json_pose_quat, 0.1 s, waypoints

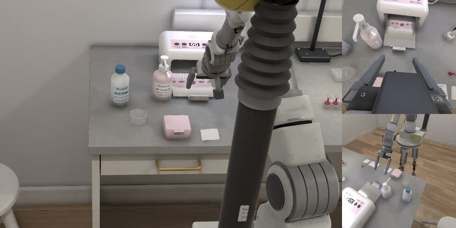R 676 51 99, 62 -1 -79, -1 -100 0, 80. Camera -693 348 944, 82 -12 -56, -10 -99 7
{"arm": {"position": [0.676, 0.051, 0.099], "rotation": [0.001, 0.945, -0.007, 0.327], "gripper": 0.080}}

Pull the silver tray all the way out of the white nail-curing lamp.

{"arm": {"position": [0.672, 0.050, 0.106], "rotation": [0.001, 0.946, -0.007, 0.324]}}
